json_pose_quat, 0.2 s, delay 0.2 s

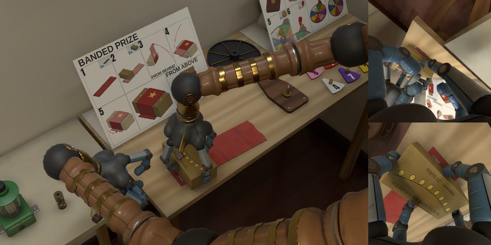R 699 -3 45, 0 -1 -100, 96 -28 0, 156, tips 0 -88 180, 50 0 180, -1 87 179, -54 0 180. L 726 176 85, -18 -59 -79, 23 75 -62, 15, tips 0 0 179, 34 0 132, 0 -35 132, -34 0 132. Camera 136 650 1157, 44 -50 -74, -76 -65 -2
{"right": {"position": [0.699, -0.003, 0.045], "rotation": [0.002, 0.800, 0.600, -0.002], "gripper": 0.156, "thumb": [0.000, -0.088, 0.180], "index": [0.050, 0.000, 0.180], "middle": [-0.001, 0.087, 0.179], "ring": [-0.054, 0.000, 0.180]}, "left": {"position": [0.726, 0.176, 0.085], "rotation": [0.050, -0.138, -0.935, 0.322], "gripper": 0.015, "thumb": [0.000, 0.000, 0.179], "index": [0.034, 0.000, 0.132], "middle": [0.000, -0.035, 0.132], "ring": [-0.034, 0.000, 0.132]}}

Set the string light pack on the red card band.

{"right": {"position": [0.698, -0.003, 0.041], "rotation": [0.002, 0.800, 0.601, -0.001], "gripper": 0.160, "thumb": [0.000, -0.100, 0.178], "index": [0.059, 0.000, 0.180], "middle": [-0.001, 0.094, 0.179], "ring": [-0.063, 0.000, 0.180]}, "left": {"position": [0.726, 0.177, 0.085], "thumb": [0.000, 0.000, 0.178], "middle": [0.000, -0.035, 0.133]}}
